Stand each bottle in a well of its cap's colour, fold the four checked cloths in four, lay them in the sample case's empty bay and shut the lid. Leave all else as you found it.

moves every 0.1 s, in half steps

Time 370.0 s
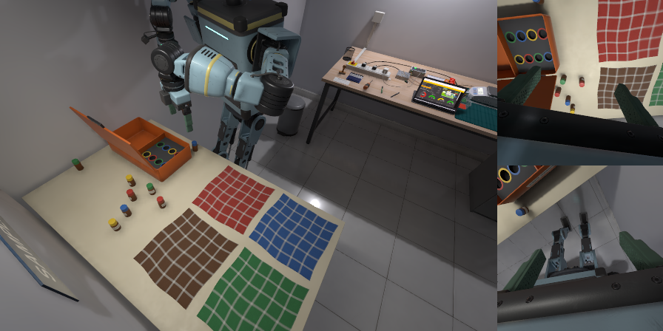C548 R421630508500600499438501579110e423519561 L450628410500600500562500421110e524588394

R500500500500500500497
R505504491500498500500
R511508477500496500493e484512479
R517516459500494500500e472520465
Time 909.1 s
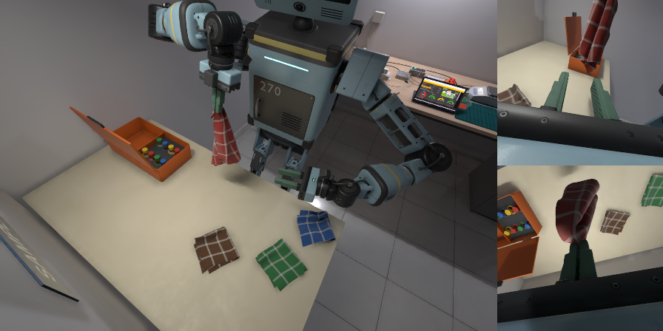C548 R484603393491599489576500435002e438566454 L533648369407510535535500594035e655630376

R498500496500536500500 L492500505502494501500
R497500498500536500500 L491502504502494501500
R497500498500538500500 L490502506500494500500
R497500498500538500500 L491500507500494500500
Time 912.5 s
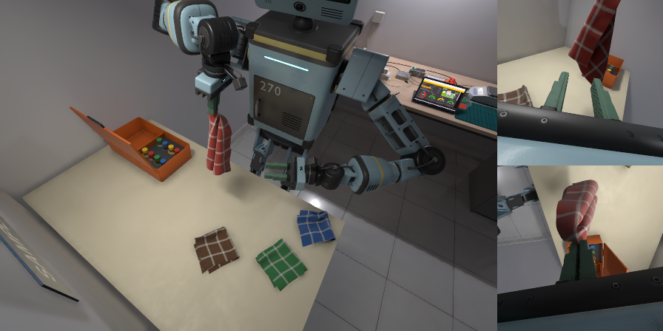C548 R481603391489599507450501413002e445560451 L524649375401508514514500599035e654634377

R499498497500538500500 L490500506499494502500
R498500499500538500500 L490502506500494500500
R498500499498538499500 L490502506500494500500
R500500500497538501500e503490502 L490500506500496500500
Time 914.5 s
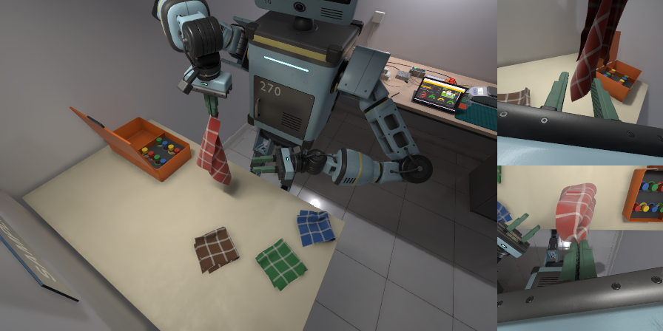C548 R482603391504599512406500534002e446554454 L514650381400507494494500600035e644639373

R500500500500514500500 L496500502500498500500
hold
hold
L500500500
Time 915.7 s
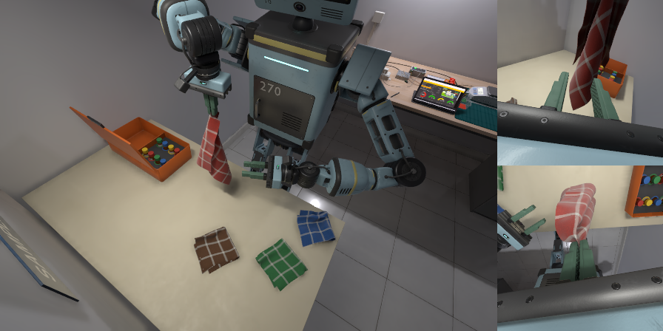C548 R482603391505599512408500539002e446554454 L504651377402506516516500599035e636639368

L463508480498530499500
L466506480500528500500
L469506482500526500500e450496482
L474504485500522500500
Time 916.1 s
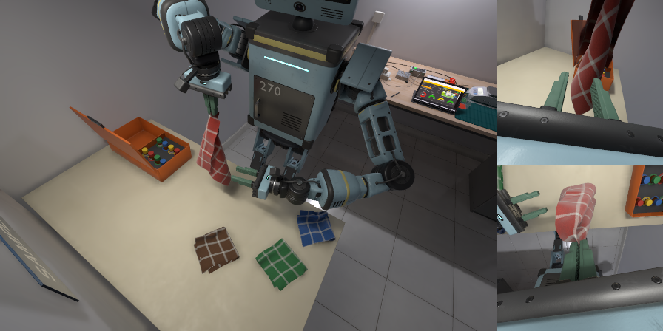C548 R482603391505599512408500539002e446554454 L497653373407507536536500593035e625639364

L481502489500516500500
L488504493501510498500
hold
hold
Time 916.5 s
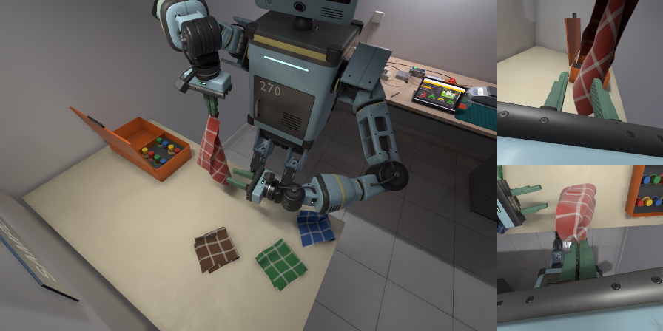C548 R482603391505599512408500539002e446554454 L495653371410507542542500591035e619638363

L500500500
hold
L498500499500502500500
L491502495499506502500
L481502489501510503497
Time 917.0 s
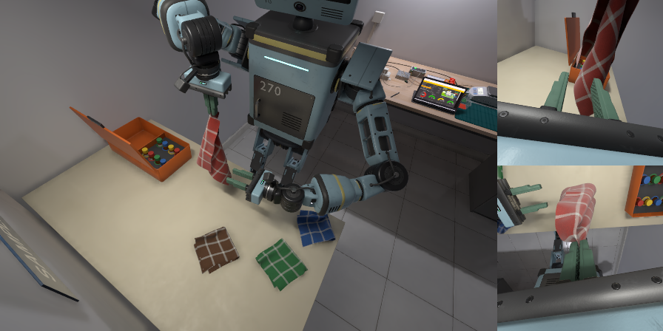C548 R482603391505599512408500539002e446554454 L494653371410507544544500590035e617638362

L470504484501518503500
L461504484501524503496
L458502496501524503500
L458504512502522501500
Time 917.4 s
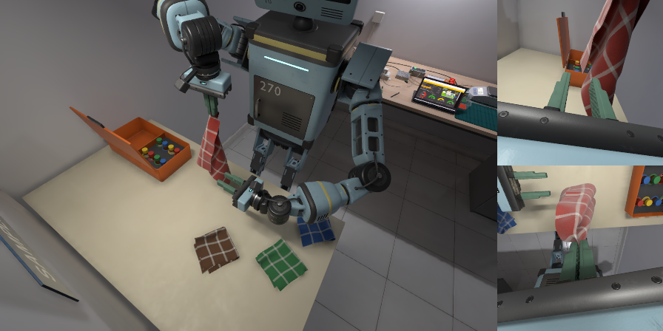C548 R482603391505599512408500539002e446554454 L486654368418504558558500582029e603639362

L457504526502514501500
L456502532500506500500
L457502537500502500500
L460500537500502500500
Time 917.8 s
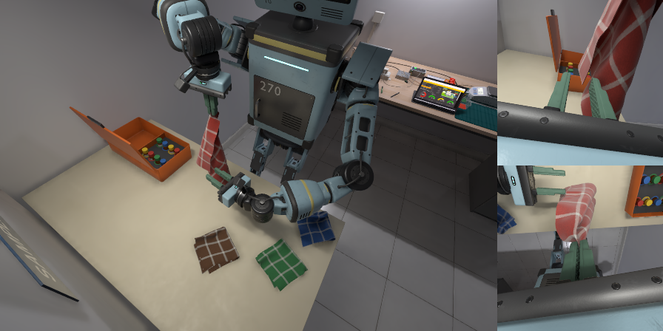C548 R482603391505599512408500539002e446554454 L477654375423503564564500577029e591640364

L466502534
L472500528
L481500521500502500500
L486500515
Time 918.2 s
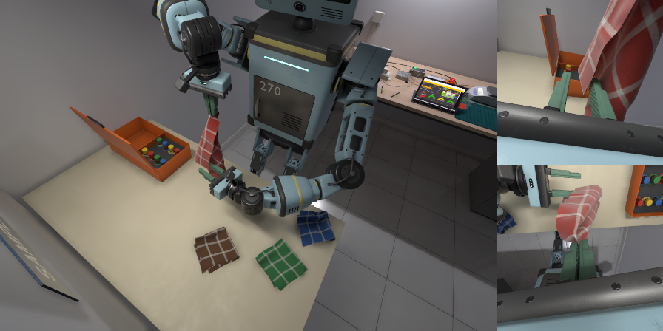C548 R482603391505599512408500539002e446554454 L471655381424503565565500576029e586641365

L493500508
hold
hold
hold
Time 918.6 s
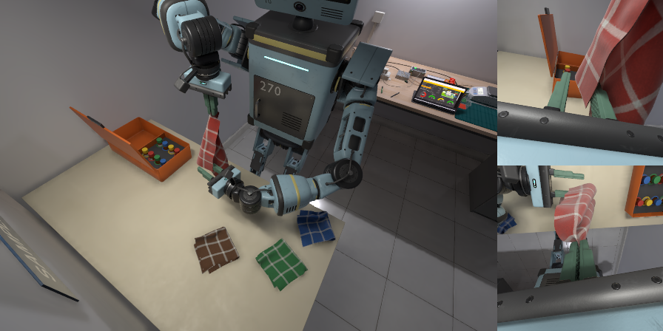C548 R482603391505599512408500539002e446554454 L470655382424503565565500576029e585641366

hold
hold
hold
hold
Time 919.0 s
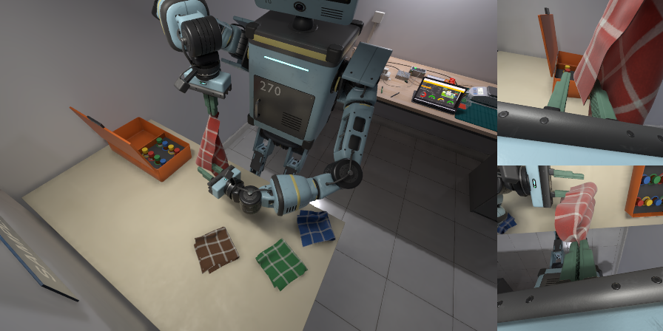C548 R482603391505599512408500539002e446554454 L470655382424503565565500576029e585641366

hold
hold
hold
hold
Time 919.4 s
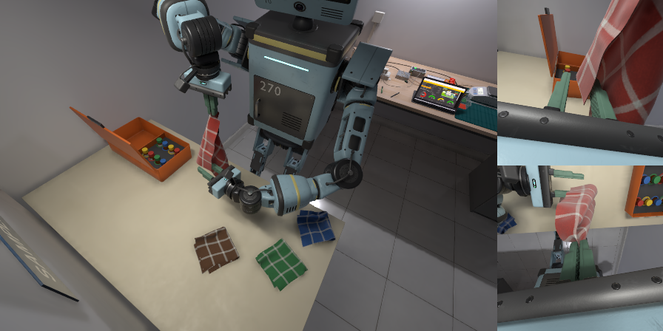C548 R482603391505599512408500539002e446554454 L470655382424503565565500576029e585641366

hold
hold
hold
hold
L500500500500500500471
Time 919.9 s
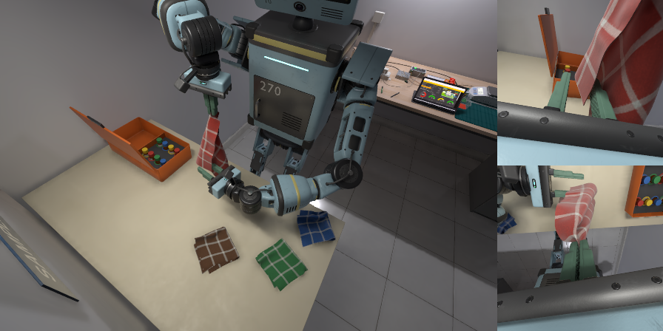C548 R482603391505599512408500539002e446554454 L470655382424503565565500576029e585641366

hold
hold
hold
hold
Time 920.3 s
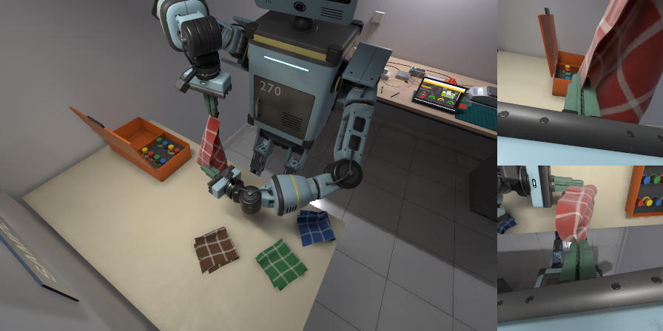C548 R482603391505599512408500539002e446554454 L470655382424503565565500576002e585641366

hold
hold
hold
hold
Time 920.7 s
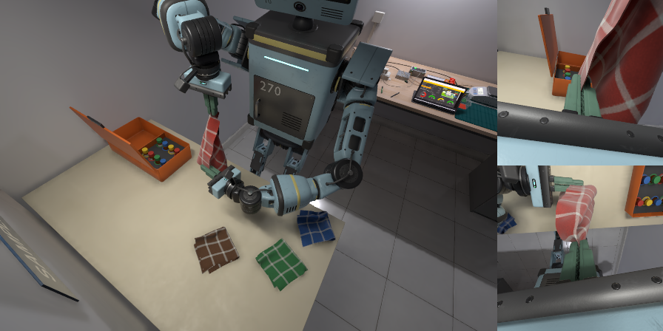C548 R482603391505599512408500539002e446554454 L470655382424503565565500576002e585641366

hold
R497500501500496500500 L508498495498498496500
R493500500500490500500 L516496489493498491500
R490502501500484500500 L527494479490498489500
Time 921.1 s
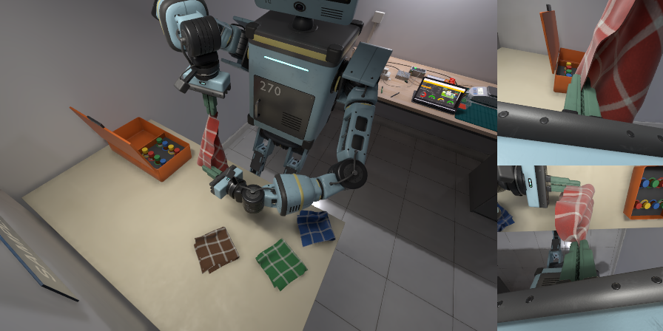C548 R481603391504599512406500534002e446554454 L472654380423508564564500577002e587639364

R488504500497478501500 L533494475488500486500
R486506501497474501500 L536494475487500483500
R483506502497474501500 L536492475485498482500e534444469
R483510502500474500500 L536494475485498482500
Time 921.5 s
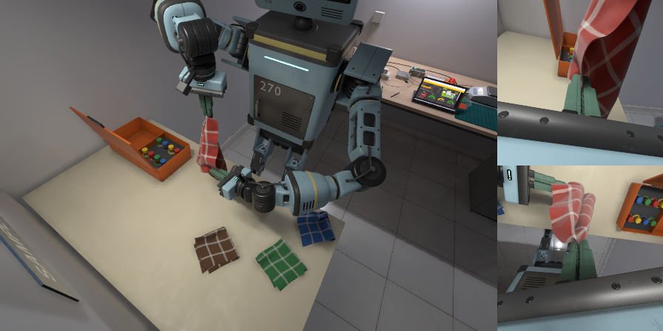C548 R477604391502599510401500516002e444556455 L480652375425524561563500578002e595630358

R486510501500474500500 L533492475483498481500
R484512500497474501500 L528494480486498480500
R484512500497472501500 L527490481486498480500
R484514500498472499500e490506506 L526492483483498481500
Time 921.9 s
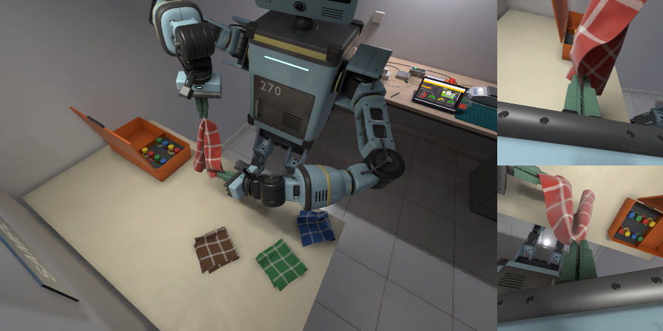C548 R474607391499600509400500496002e442559455 L486651370428542556562500579002e600618353

R486516501498474499500 L525492482483498481500
R485520503498474499500 L524492484484498479500
R485520503498472499500 L521488484484498479500
R483526502498472499500 L521492487484498479500
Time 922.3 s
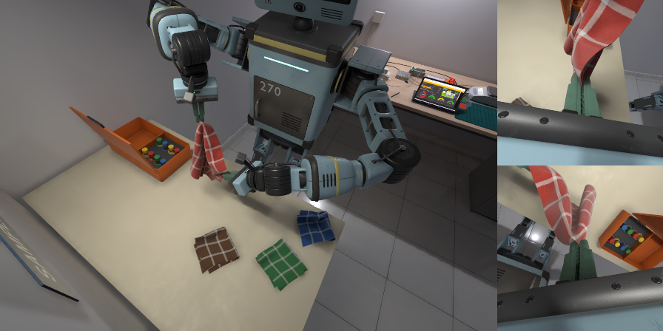C548 R471611391498600508403500475002e439561457 L491649367435558549560500580002e602607350

R484528500498474499500 L521494487484498479500
R486528501498474499500 L519492488484498479500
R486526501498474499500 L516492489484498479500
R486526501498474499500 L514492492485500477500
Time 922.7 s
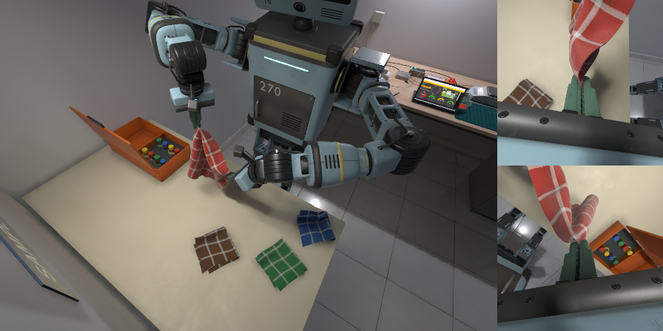C548 R467618391498600506410500457002e436566458 L496647364445573541559500581002e602596350

R487526499498476499500 L514492492485498477500e481446505
R487526499498478499500 L512492491484498479500
R487526499498478499500 L513492494484498479500
R487530499499478497500 L513496494485498477500
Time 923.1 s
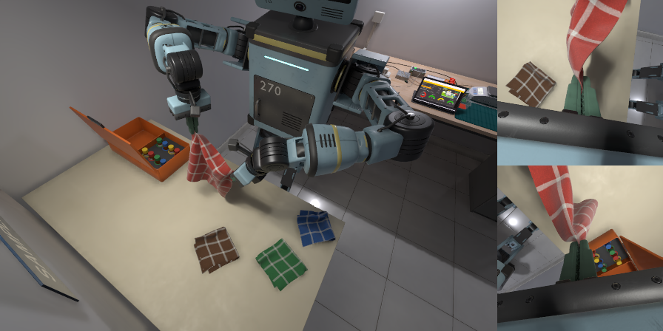C548 R465623391498600504417500444002e433569459 L498646363455583532558500581002e598586351

R488526497498480499500 L510490494484498479500
R489524498498480499500e491510507 L510490494484498479500
R489526498498478499500e492510505 L511492497484498479500
R489526498498480499500e492514505 L509494496486498480500
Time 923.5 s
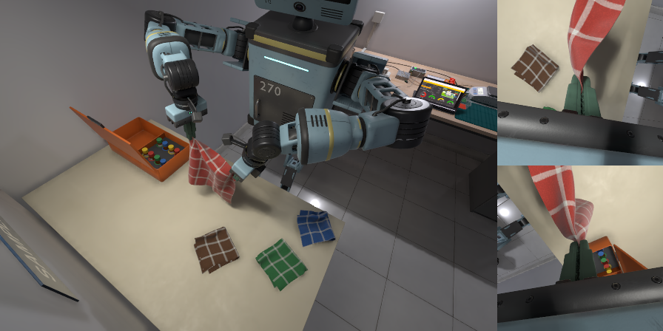C548 R462629391498600502429500430002e432573460 L501644362470593520557500582002e593578353

R492526498498482499500e494514503 L506494497486498480500
R492526498498486499500 L504496498488498481500
R494526499499488497500 L504496500489498484500
R494522499499488497500 L504492498489498484500
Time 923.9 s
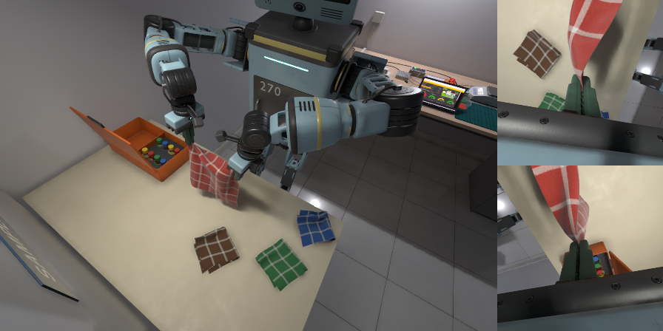C548 R460635390499600501436501423002e430576460 L502642361483598511556500583002e587572355

R494522499500490500500 L504492498489498484500
R494524499500490500500 L503496499490498485500
R495522497498490499500 L502496501490500485500
R497518498498492499500 L502496501492500486500
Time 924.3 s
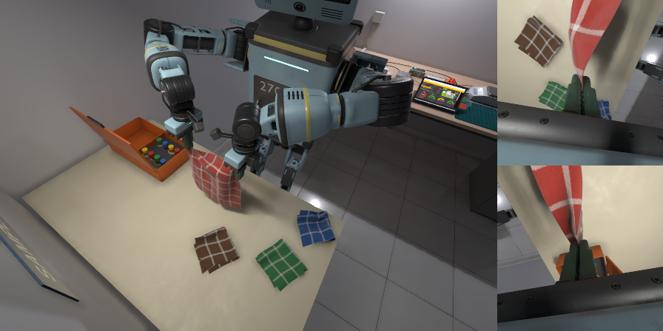C548 R459639390500600501442500419002e429579460 L502641361495600504555500583002e581569358

R498516499500492500500 L502498501493498489500
R498512499500494500500 L500498500495498492500
R498508499500496500500 L500498500496500495500
L500500500
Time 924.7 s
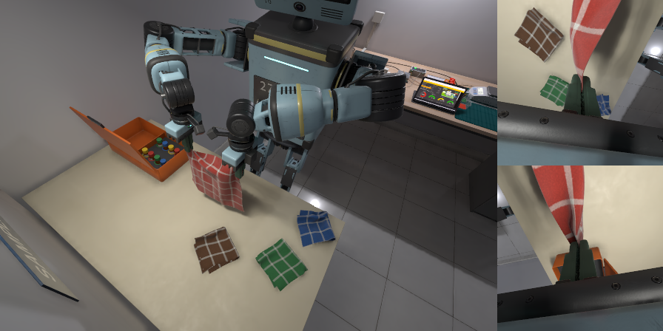C548 R458642389500600501445500416002e429581460 L502641361500600500555500584002e577567360

hold
hold
hold
hold
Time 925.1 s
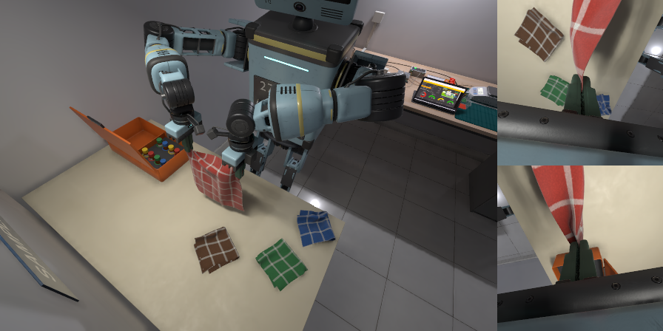C548 R458642390500600501445500416002e429581460 L502641361500600500555500584002e577567360

hold
hold
hold
hold
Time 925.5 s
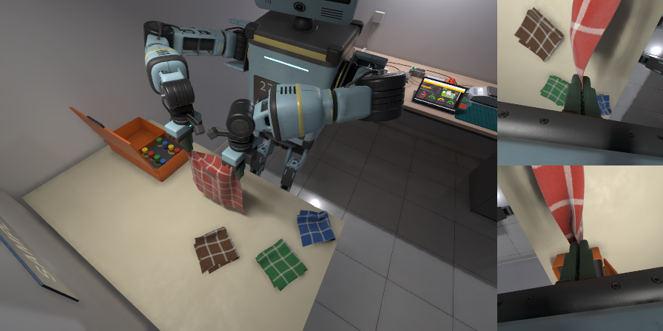C548 R458642390500600501445500416002e429581460 L502641361500600500555500584002e577567360

hold
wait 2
R497504494 L497504494
R491508488 L492508486
R486512480 L487514479
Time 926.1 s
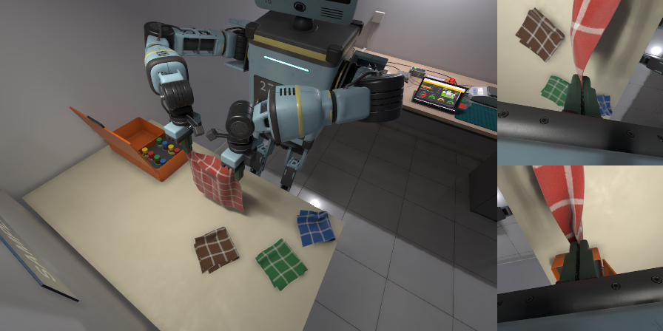C548 R458642388500600501445500416002e429581459 L502642360500600500555500584002e576568360

R483516478 L484518476
R483518481 L486522480
R488520486 L490524485
R493524491 L496526491497498501500
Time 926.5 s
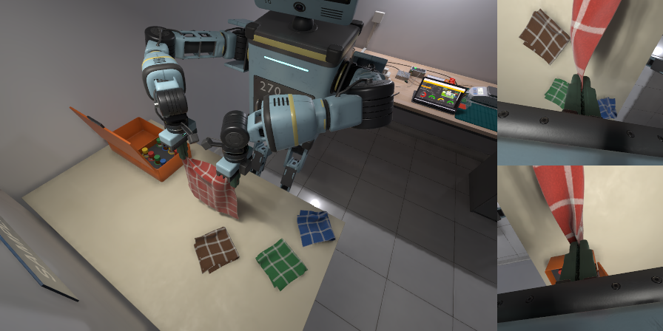C548 R454646384500600501445500416002e430584457 L499646355500600500555500584002e573572360

R497528494e504508493 L497528494495500504500
R498528496 L498528496495500504500
R499526497 L499528497494498503500
R499528502 L500528500492500505500e497498501
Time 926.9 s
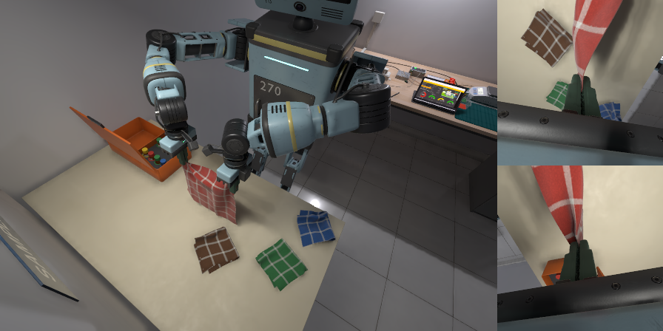C548 R454652383500600501445500416002e431586456 L499653354498600496554504584002e573574360

R502524504496500502500 L500522504492500505500
R506520510494500503500 L504518509492500505500
R508520514494498503500 L510520515491500507500
R510524518496498502500 L513524517491500507500
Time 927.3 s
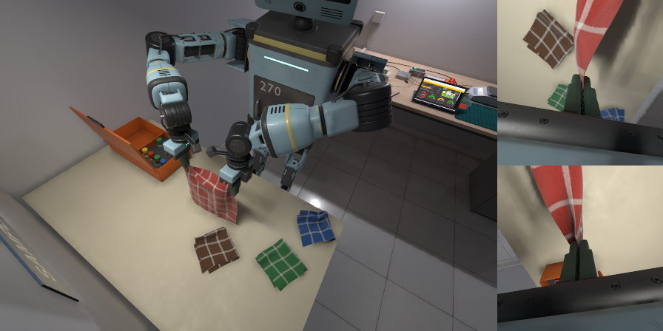C548 R455657385498600497445496416002e429588458 L499657356494599490555512583002e574573360

R516528521496500502500 L514528520491500507500
R519532527496500502500 L517532526490500506500
R522534534496500502500 L522534534490500506500
R523536539e491506516 L524536538489500507500
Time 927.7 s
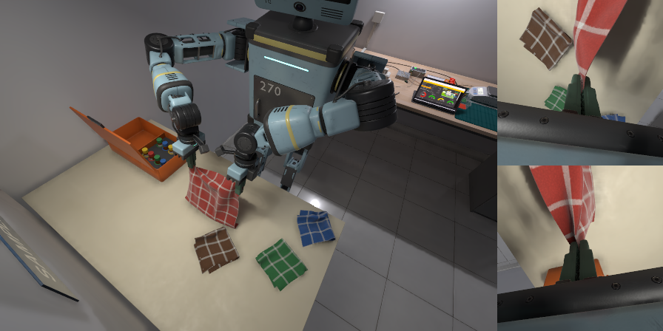C548 R459664391496600494445493416002e427591461 L503664362489598483554520582002e575572359

R525538540497500501500 L526538539490500508500e502510497
R526540539 L525540540491500507500e503526490
R527542541 L525542540491498507500e498528492
R527542541 L525542540489498507500
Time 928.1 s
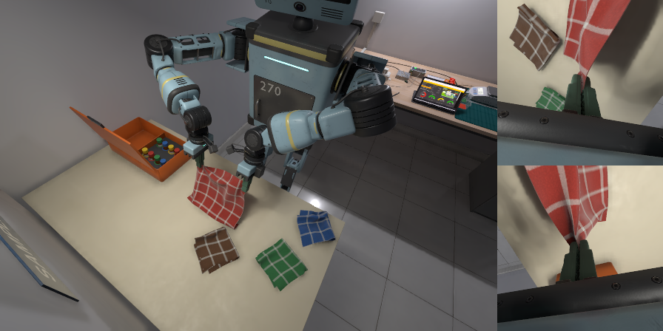C548 R464673399495600493445492417002e426593464 L509673370484596476552528580002e575576358

R528540542 L527542544489500507500
R529544545503500499500 L529544545489500507500e495550492
R529544545504500498500 L530544543489500507500e496564491
R529546545505500496500 L528546542488500509500
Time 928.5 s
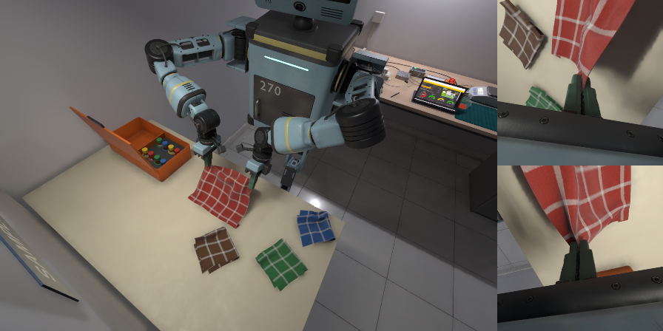C548 R471682409496600495445493417002e425598465 L515682380479593468551538577002e573585357

R529546545505500496500 L527546544488500509500
R527542544506498497500 L527542544489500507500
R524538542508498495500 L527540541489500507500
R524536538508500495500 L525540540489500507500
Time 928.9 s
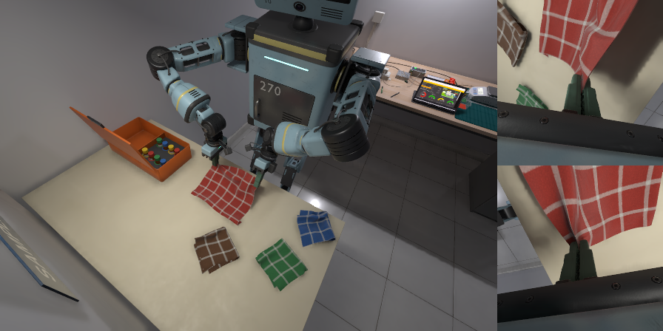C548 R476692418499600499446499416002e425605466 L521692389474588461548547574002e568597359

R524534535509500493500e504518498 L526538539490500506500
R521530531509500493500 L522536534490500506500
R518526529508500495500 L519532530490500506500
R515524525509500496500 L516528528491500507500e478544522
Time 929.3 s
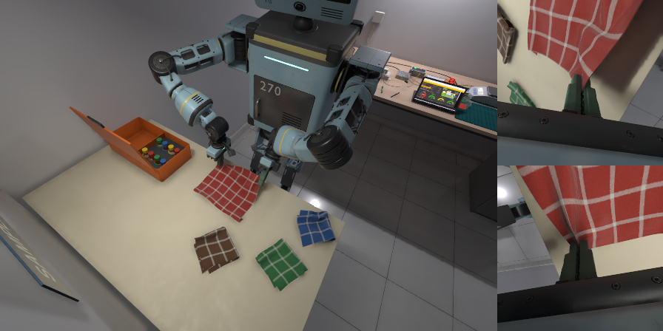C548 R481698425503600505445506417002e426609466 L526700397470584454546555570002e563609363

R513522521510500494500 L515524523491500507500e481538521
R510516515508500495500 L513518517492500505500e485532517
R509512512505500496500 L508514514495500504500e489526514
R507508509504500498500 L507510509496500502500
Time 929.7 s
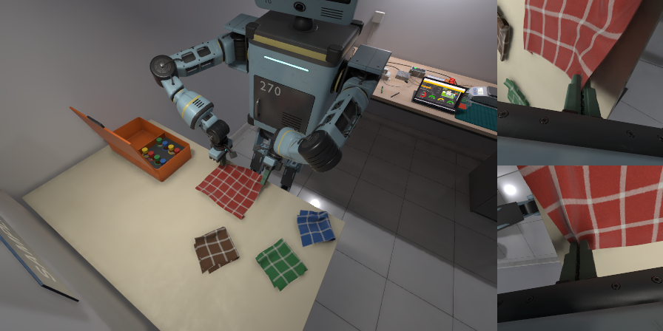C548 R483702429507599511445513417002e426612465 L529704401467580450544560567002e559616367

R502504504504500498500 L503506506496500502500
R502502501
L500502500
R500500500
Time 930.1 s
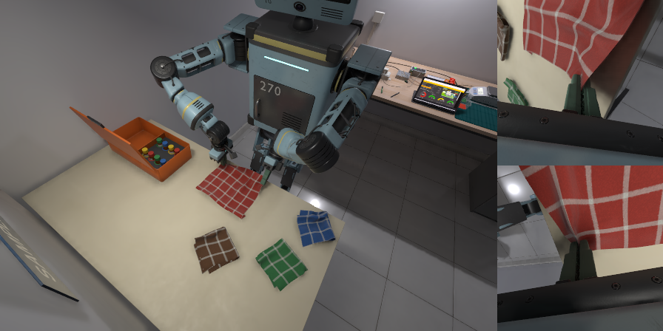C548 R484703430508599512445515417002e427612465 L529705402466579449543562566002e559618368

hold
R500500500500500500528 L501500498500500500528
hold
L500500500
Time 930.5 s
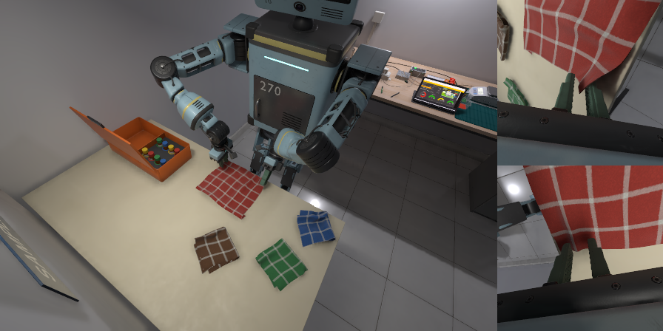C548 R484703430508599512445515417030e427612465 L529705402466579449543562566025e559618367

hold
L501500503
R500494500 L505494508
R498486499497500501500 L511484516501500498500
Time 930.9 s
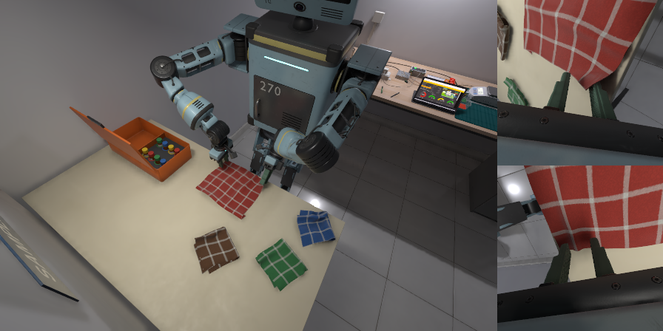C548 R484702430508599512445514417030e426612465 L530704403466579449543561566030e559618368

R498478499496500502500 L517474526504500498500
R498474499496500502512 L519466530506500497509
R498472496496500502500 L511460516512500491500
R495470492496500502517 L500458500521500484507
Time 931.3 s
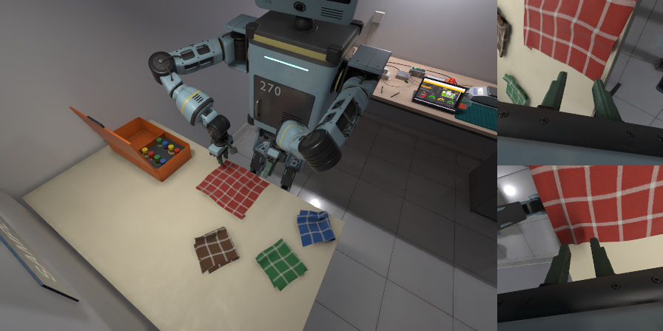C548 R484697429506599509445511417030e425609466 L533697407469583453545556569039e559615366

R489472487495500504500 L488462486527500481500
R487478483495500504520 L480470474528500480504
R483486478495500504500 L475482467528500480500
R479492476496500502500 L470494464529500482503e538450478
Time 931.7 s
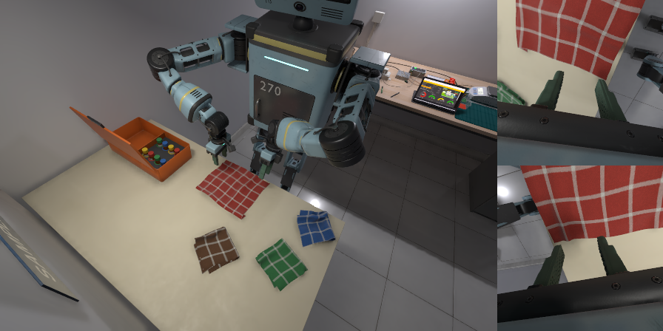C548 R480692425503600505445506417050e425605467 L529691402484595474552531580051e568601359

R477498475496500502500 L468502460528500484500
R477504475495500504503 L465506456523500485500
R479508476 L467508457521500487500
R483510478496500502500e503498495 L468510460519500488500
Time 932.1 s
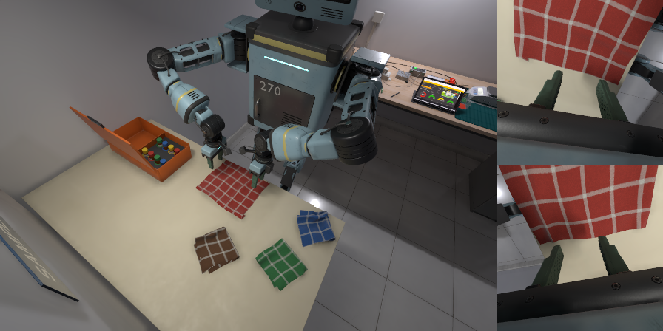C548 R475693420501600503445503417053e425605467 L521692393494599491554510583051e573596356

R486510480e503498495 L472510465515500490500
R489510484497500501500e502502497 L480510472511500493503
R492510490e501504498 L484510479508500495500
R492508493497500501500 L490508485505500496500
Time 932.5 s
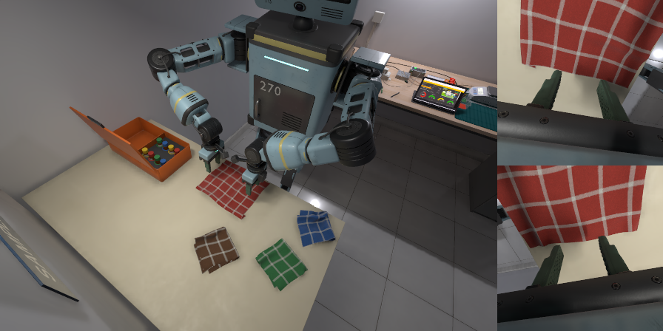C548 R473695417500600501445501417053e425605466 L517694387499600499554501584054e573597356

L495504492
hold
hold
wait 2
R497516501500502500500 L498518496500502500500
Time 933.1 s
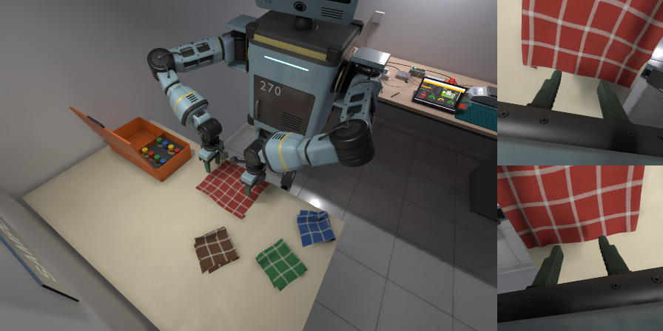C548 R473695416500600500445500416053e425606466 L516695386500600500554500584054e573598356

R494534499500504500500 L494536494500506500500
R493548500500506500500 L494552494500506500500
R496550500500506500500 L494554494500506500500
R497544501 L498546496
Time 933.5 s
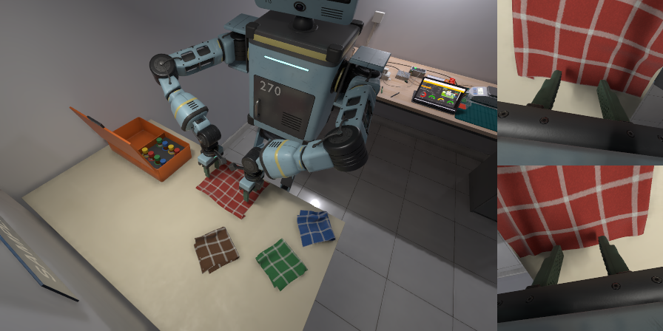C548 R472703416500600500442500418053e426611465 L515703385500600500557500582054e571605358

R500532500 L501532498
R500516500 L500516500
hold
hold
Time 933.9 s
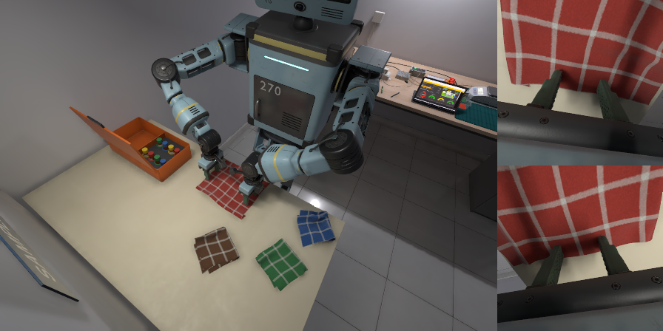C548 R472709416500600500442500419053e427614465 L515709385500600500558500581054e570608358

L500500500
L500502500
R500506500 L500506500
R500510500 L500510500
R500510500 L500510500
